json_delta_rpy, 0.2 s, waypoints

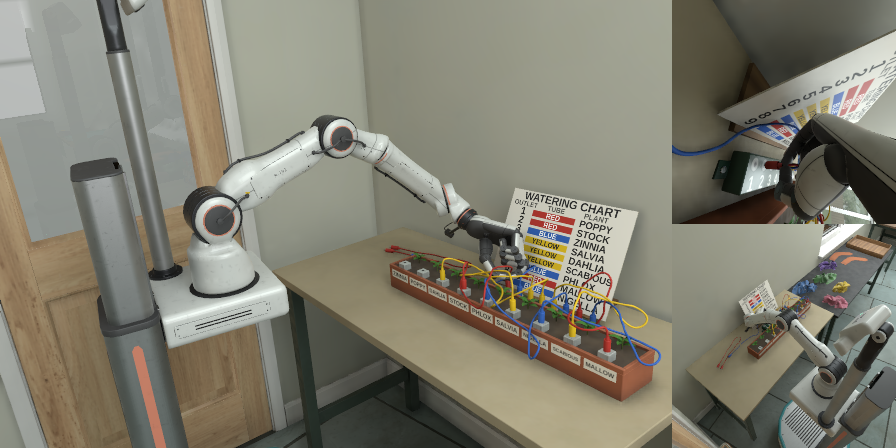R 781 -188 869, -28 -66 -70, 91 -41 1, 0, tips 23 59 152, 27 72 154, 10 64 89, -14 61 79, -31 60 72. Base. Camera -164 -1283 1558, 36 87 -33, 90 -41 -10

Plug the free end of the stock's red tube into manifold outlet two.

{"arm": {"position": {"x": -5.8, "y": -0.2, "z": -12.0}, "rotation": {"roll": 0.2, "pitch": 1.0, "yaw": -0.1}, "thumb": {"thumb_x": 5.5, "thumb_y": 21.6, "thumb_z": -12.7}, "index": {"index_x": 5.1, "index_y": -23.4, "index_z": -16.2}, "middle": {"middle_x": 0.0, "middle_y": 0.0, "middle_z": -0.1}, "ring": {"ring_x": -0.4, "ring_y": -0.3, "ring_z": 0.4}, "little": {"little_x": 0.7, "little_y": -0.3, "little_z": 0.3}}}
